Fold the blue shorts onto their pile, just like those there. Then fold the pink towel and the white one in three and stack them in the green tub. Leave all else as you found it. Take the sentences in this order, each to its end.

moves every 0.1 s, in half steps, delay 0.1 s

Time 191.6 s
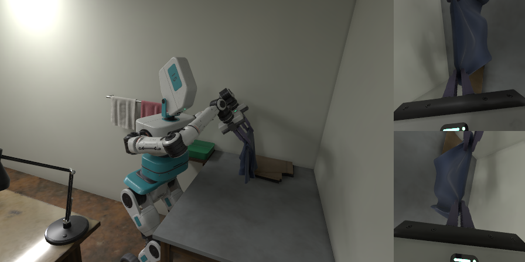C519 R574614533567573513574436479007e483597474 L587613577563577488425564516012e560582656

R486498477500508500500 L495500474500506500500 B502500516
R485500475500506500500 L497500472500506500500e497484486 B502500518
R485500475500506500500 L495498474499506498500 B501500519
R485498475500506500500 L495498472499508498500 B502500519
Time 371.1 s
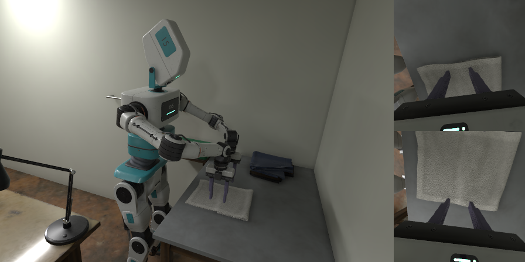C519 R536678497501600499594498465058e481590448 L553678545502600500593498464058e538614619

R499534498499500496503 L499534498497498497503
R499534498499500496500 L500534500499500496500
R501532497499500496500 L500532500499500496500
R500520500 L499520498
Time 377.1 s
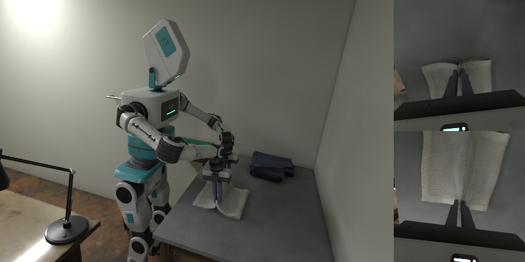C519 R536679496512599495593488465010e479590446 L554678544512599495593487465011e537615622

R500460500497500497500 L501460497499500496500
R502456499496500495500 L502458499498500494500
R502456499498502494500 L503456501498500494500
R500456500498500494500 L502454499498500494500
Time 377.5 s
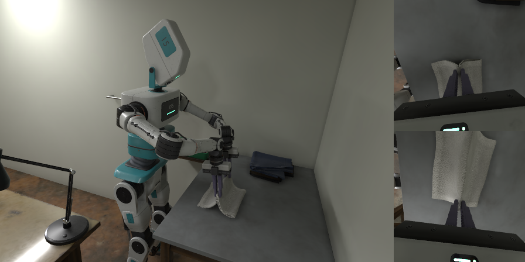C519 R536670496514599494592485465010e479586445 L554670544515599495592484465011e539612622

R502456499498500494500 L500456500498500494500
R502454499498500494500 L500454500498500494500
R500454500497500492500 L502454499498500494500
R502456499496500493500 L502456499497500492500
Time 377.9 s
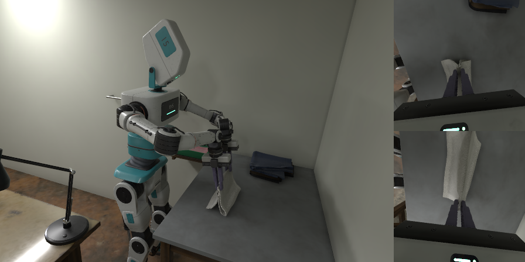C519 R537660496519598493592480465010e477581443 L555660544520598493592479466011e540608622

R502456499495500491500 L502456499497502491500
R503456501495500487500 L502456499495500487500
R502454499495500485500e492470496 L501454497495500485500
R502454499493500486500 L501456497495500485500e508476506
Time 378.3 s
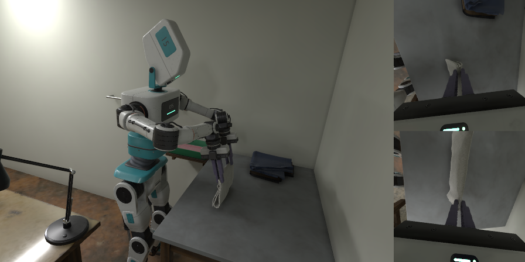C519 R537650496526596490590472466010e476577442 L555650544527596490590471466011e542605623

R502456499493500486500 L502456499495500485500e510468511
R504456499495500485500 L503456501493500486500e510462509
R503454497494500483500 L502454499493500486500e508462506
R502454499492500484500 L501454497495500485500e508464506
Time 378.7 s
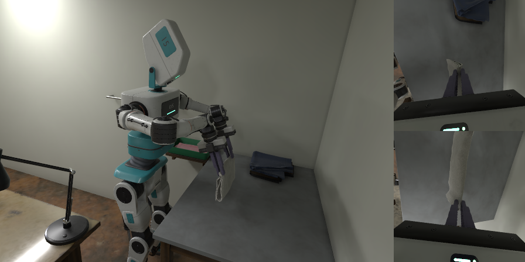C519 R538640496537592485586460468010e474571441 L556640544538591486585459468010e544598624

R503454501493500486500 L502454499495500485500e508458504
R501458502495500487500 L502458499495500487500e507464502
R502474499497500491500 L500474500497500492500
hold
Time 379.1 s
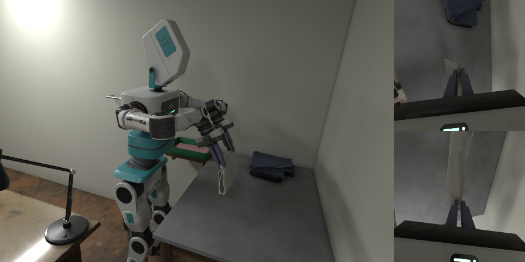C519 R538630496547586481581449470009e473567441 L556630543548586482580449470010e545590625

hold
hold
hold
hold
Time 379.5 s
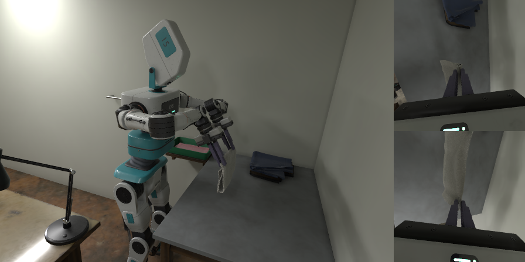C519 R538629496549585481580448470009e473566441 L556629543549585482580448470010e545589625

hold
hold
hold
hold
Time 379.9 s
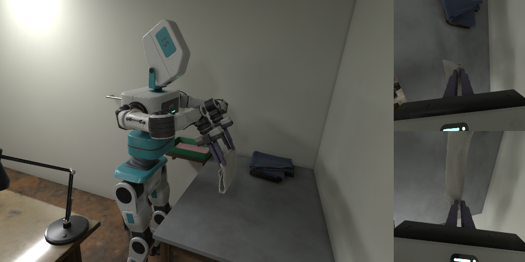C519 R538629496549585481580448470009e473566441 L556629543549585482580448470010e545589625

hold
hold
hold
hold
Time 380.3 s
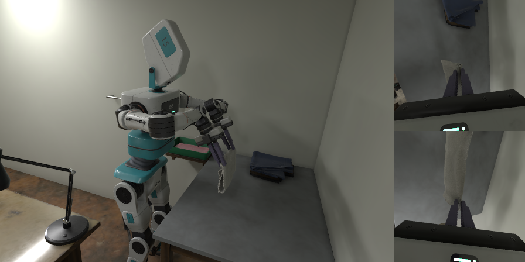C519 R538629496549585481580448470009e473566441 L556629543549585482580448470010e545590625

hold
hold
hold
hold
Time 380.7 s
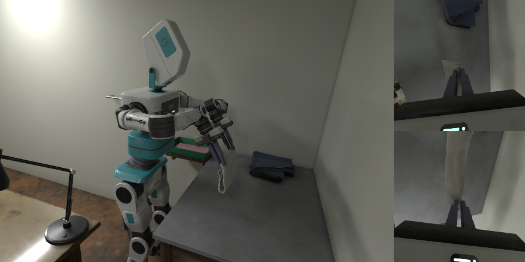C519 R538629496549585481580448470009e473566441 L556629543549585482580448470010e545590625

hold
hold
Le501490502
Le503472508
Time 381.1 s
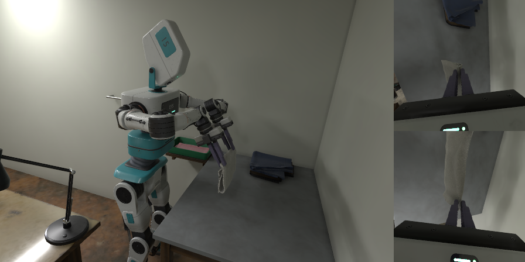C519 R538629496549585481580448470009e473566441 L556629543549585482580448470010e545590625

Le503458509
L500500500500502500500e502454512
Le501466508
hold
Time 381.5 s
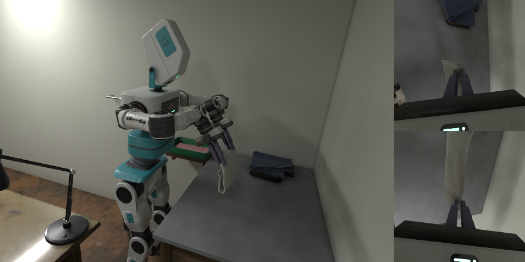C519 R538629496549585481580448470009e473566441 L556629543550585482579447469010e546582626

hold
R500498500
hold
hold
hold
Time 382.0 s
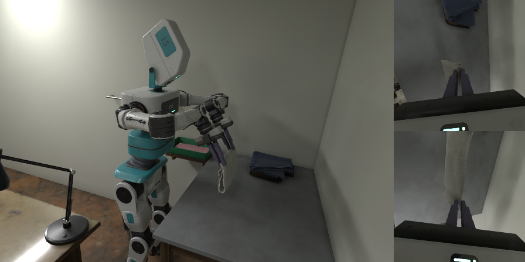C519 R538629496549585481580448470009e473566441 L556629543549585482579448469010e546580627

B500500503
B500500509
B500500516
B500500524
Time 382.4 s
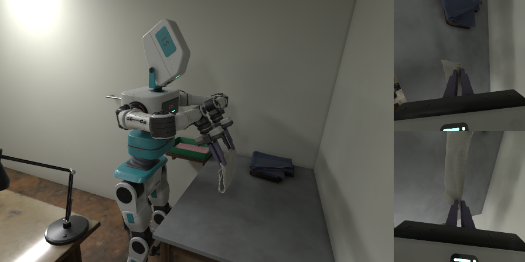C519 R539629497549585481580448471009e474566441 L556629545549585482580447470010e545580628

B500500531
R501500502 L501500502 B500500538
L501500502500498500500 B500500545
B500500551
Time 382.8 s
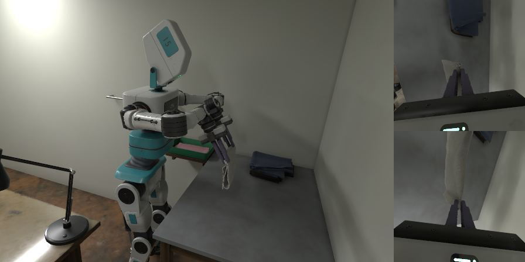C519 R544629506550585486582448478009e485566445 L557629556551585487582447478010e539580638

B500500556
B500500562
B500500567
R501500502 L499500503 B500500571
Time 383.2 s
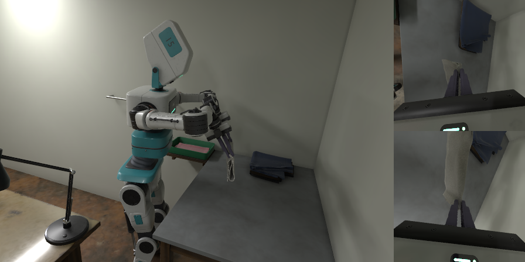C519 R552629526552585495585448492009e505566455 L557629576552585496585447492007e525580654

B500500574
B500500577
B500500580
B500500582
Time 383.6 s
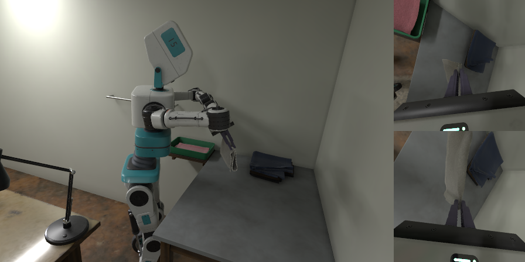C519 R558629553552585506585448512009e527566474 L551629603552585508584447512006e502580671

B500500583
B500500583
B500500583
B500500582
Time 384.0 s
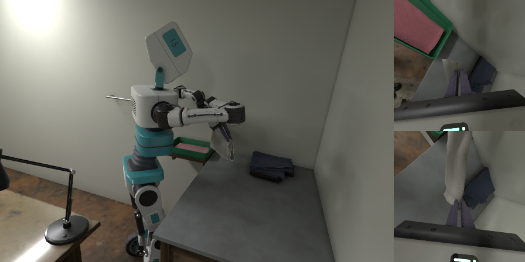C519 R557629584549585519579448532009e547566499 L537629631548585520579447532006e473580685

B500500580
B500500577
B500500574
B500500571
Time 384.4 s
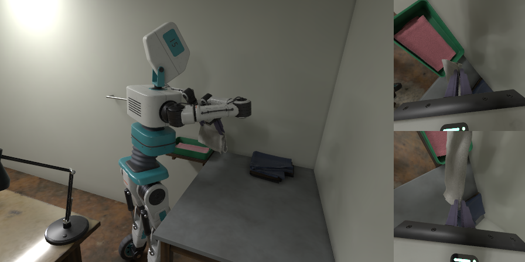C519 R548629612543585530569448551009e559566528 L517629653542585532568447551006e442580690

B500500567
B500500563
B500500557
B500500551
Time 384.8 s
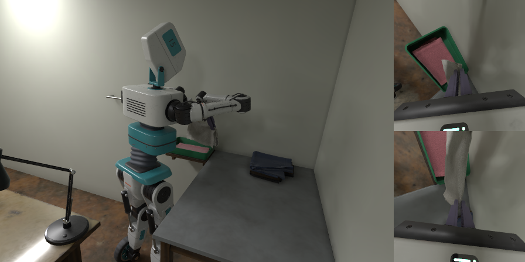C519 R536629635535585538557448564009e563566554 L497629668535585540557447564006e416580688

B500500545
L502500499 B500500539
R501498497 B500500531
B500500524
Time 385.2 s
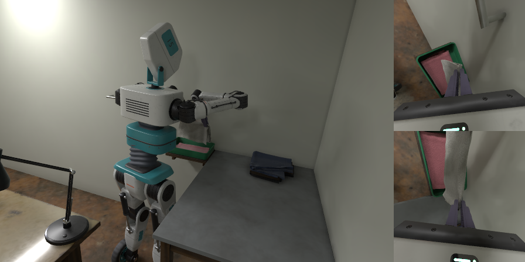C519 R524629648530585543547448571009e563566572 L482629676529585544547447571006e398580684

B500500517
L502498499 B500500510
hold
hold
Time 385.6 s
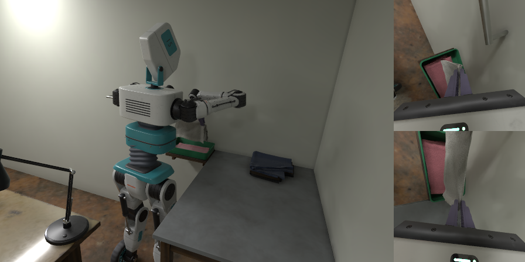C519 R520629652527585545543448574009e563566579 L476629678526585546543448573006e392580682

hold
hold
hold
hold
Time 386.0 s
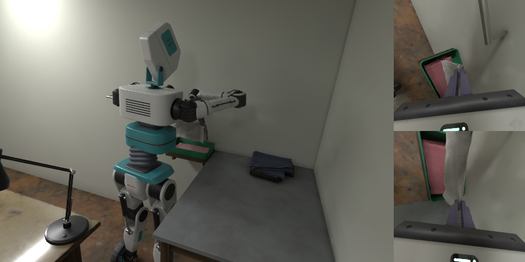C519 R520629652527585545543448574009e563566579 L476629678526585546543447573006e392580682

hold
R506498513506494498500 L504500505506496498500
R514498527511490494500 L506498511509490495500
R517498532513488494500 L508498512511488494500
